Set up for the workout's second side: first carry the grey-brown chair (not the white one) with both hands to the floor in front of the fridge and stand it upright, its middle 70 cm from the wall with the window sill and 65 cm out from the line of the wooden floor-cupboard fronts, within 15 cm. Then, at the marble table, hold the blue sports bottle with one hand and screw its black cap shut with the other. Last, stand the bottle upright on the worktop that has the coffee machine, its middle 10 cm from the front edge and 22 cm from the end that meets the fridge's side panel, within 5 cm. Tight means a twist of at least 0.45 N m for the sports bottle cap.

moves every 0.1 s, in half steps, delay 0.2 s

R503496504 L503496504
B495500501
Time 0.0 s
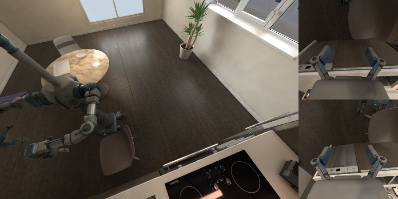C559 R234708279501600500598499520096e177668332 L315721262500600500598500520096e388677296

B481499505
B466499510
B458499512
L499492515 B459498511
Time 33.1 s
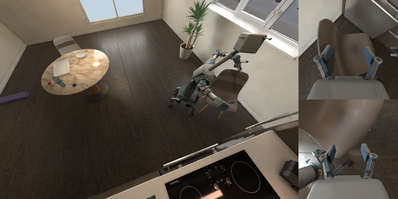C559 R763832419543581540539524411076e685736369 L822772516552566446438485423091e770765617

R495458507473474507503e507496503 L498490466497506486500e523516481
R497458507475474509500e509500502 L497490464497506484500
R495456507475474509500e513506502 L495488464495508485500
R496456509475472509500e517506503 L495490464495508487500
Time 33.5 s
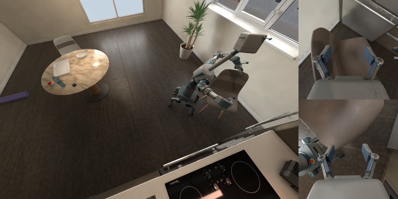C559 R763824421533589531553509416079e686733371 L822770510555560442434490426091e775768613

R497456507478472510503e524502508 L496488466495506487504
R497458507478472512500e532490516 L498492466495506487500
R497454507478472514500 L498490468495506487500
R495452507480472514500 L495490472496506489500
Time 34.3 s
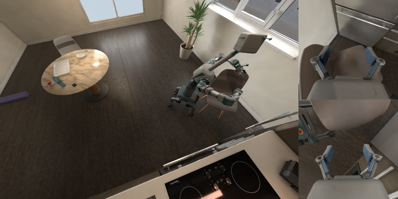C559 R761804424506600506585498447085e695725378 L821768495559545433426498433095e781774605

R498480502493490507500 L496494491
R498490500497494505500 L497496494500502498500
hold
hold
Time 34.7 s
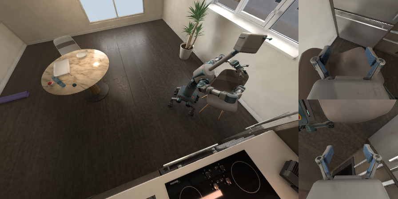C559 R761800425500600501589501455085e698722381 L821767493559543432425500434095e783775603

hold
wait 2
L496498501
R496500499
hold
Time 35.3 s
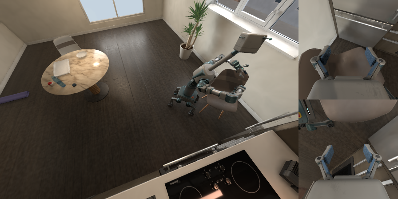C559 R761800424499600501589501455085e698722381 L821767493559543432424500434095e782775603

hold
hold
R498492500500500498500 L498492498
R498484500e502504498 L498484500500500498500e501500494
R498474500e501504494 L496472501e499496492
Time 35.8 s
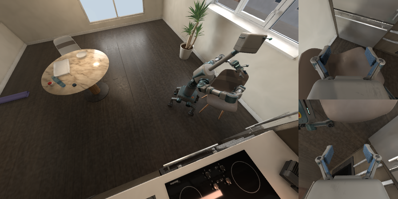C559 R761800424500600500589501455085e698722381 L821767493559543432424500434095e782775603

R496464501500500498500e501498494 L494462501e498488488
R496458501e500492498 L494456499e498482488
R498452500e498486500 L496450501500500498500e497476486
R500446500e498484500 L498444500e501476484
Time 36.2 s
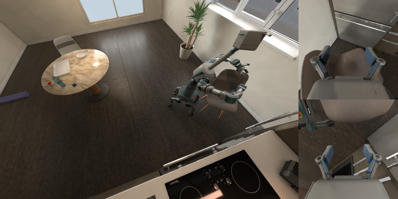C559 R761791425500600500589500455085e697721380 L821758493559542432424501435095e782772602

R498450500e498482502 L498450500e499476486
R498458500e499478504 L498458498e498474488
R498464500500500498500e499478504 L498460498e496472491
R498460500e499476506 L496460499e494470491
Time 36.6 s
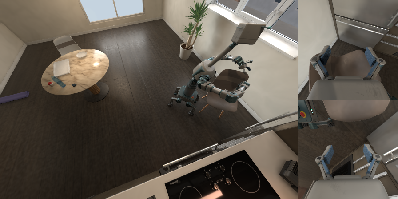C559 R761781425500600500589500455085e696716380 L821748493560542432424501435095e781765600

R498456498e499472506 L498456500e494468491
R496456501e499472506 L498454500e494466491
R498456500e500472508 L496454499e494466491
R500454500e500470508 L498454498e494464491
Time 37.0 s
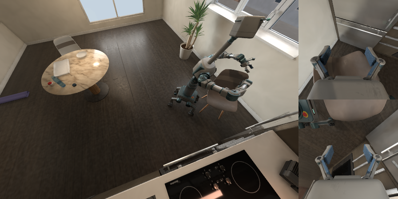C559 R761773425501600500589499455085e694709381 L821740493560542432424501435095e779758599

R498454500e500470508 L498454500e495464493
R496458499e499472506 L498458500e495466493
R498458498e499472506 L498458498e497466493
R498460500e501472506 L498460498e496468491
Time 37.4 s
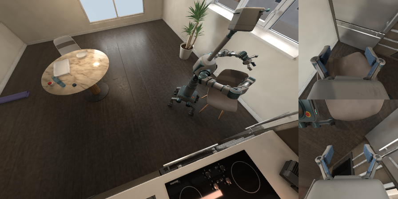C559 R761764425501600500589499455085e693702383 L821731493560542432424501435095e777749598

R498460500e501472506 L498458498e496468491
R498458498500500500500e501472506 L498456500e497466493
R498460498e501474506 L496460501e497468493
R498464500e503476506 L498462498500500502500e496470491
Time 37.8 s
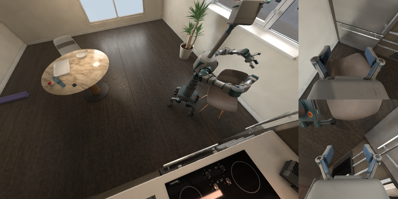C559 R761754425501600500589499455085e693695384 L821721493560542432424501435095e776742597

R498458500e501474506 L498458498e498466490
R498458498e501476504 L498460498e497468493
R496462499e503476504 L498460500e497470493
R498462500502500502500e503476506 L498460498e497470493
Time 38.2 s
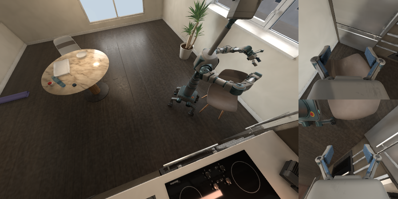C559 R761747425500600500589500455085e692689385 L821714493559543432424500435095e775734596

R498462500e503480506 L498464498e496470491
R498466498e503482504 L498468498e495472493
R498474498e503486504 L498474498e495476495
R498484500e504498501 L498482498e497488493
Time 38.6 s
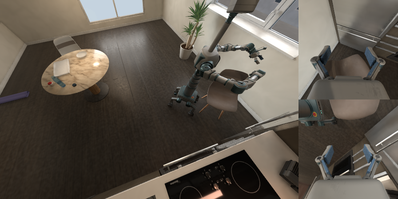C559 R761739424499600501589501455085e692684385 L821707493559543432424500435095e774727596

R498494500e504510501 Le500500490
hold
hold
L496492501500500500500
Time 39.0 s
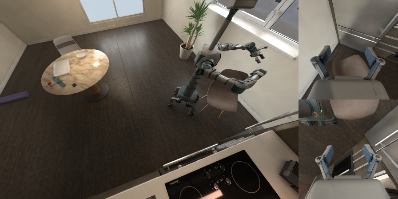C559 R761738424499600501589501455085e692684385 L821706493559543432424500435095e773726595

hold
hold
B497500502
B492500505
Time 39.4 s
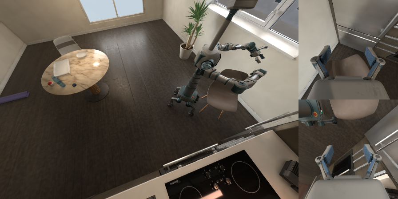C559 R761738425500600501589501455085e692684385 L821705493559543432424500435095e773726595

B486500509
B480499513
B474499517
B468499521
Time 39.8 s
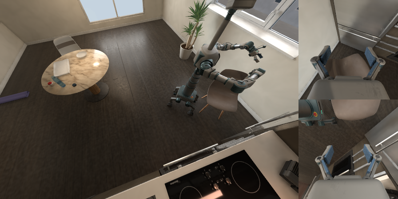C559 R759738429499600501590501457085e690684388 L817705500561543433426500433095e766726601

B463499524
B458498527
B453498530
B448498533
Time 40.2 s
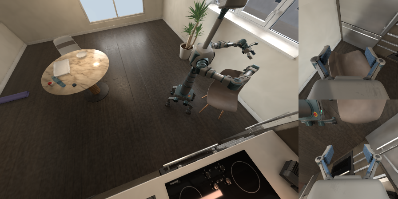C559 R750738443499600501593501464085e685684397 L803705518565543438431500428095e745726614

B444497536
B441497538
B438497540
B435497542
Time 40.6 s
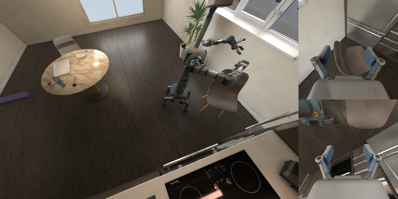C559 R732738466499600501597501476085e675684410 L775705546573543446441500420095e711726632

B433496544
B430496545
B429496546
B428496546
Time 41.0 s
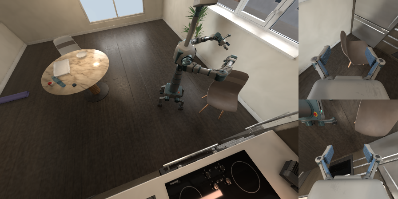C559 R713738485499600500599501487085e661684424 L747705569578543455451500413095e667726649

B427496547
B427496547
B429496546
B429496546
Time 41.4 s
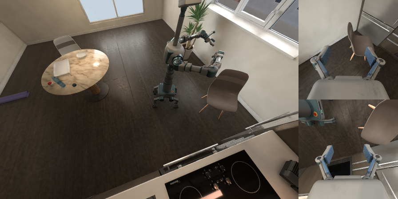C559 R683738506499600500600501504085e644684437 L703705596585543468465500406095e618726660

B430496545
B433496544
B435496542
B438497540
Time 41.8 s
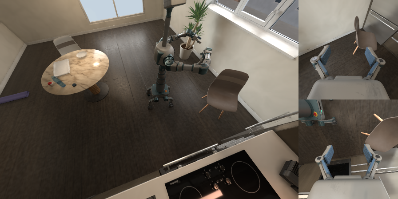C559 R659738520499600500599501516085e626684447 L667705610588543479477500403095e570726665

L499498496 B441497538
B445497536
B449498533
B454498530
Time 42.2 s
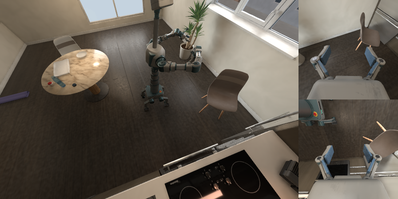C559 R631738530499600500596501529085e610684453 L628705621590543491490500401095e528726663

B458498527
B463499524
B469499520
B474499517
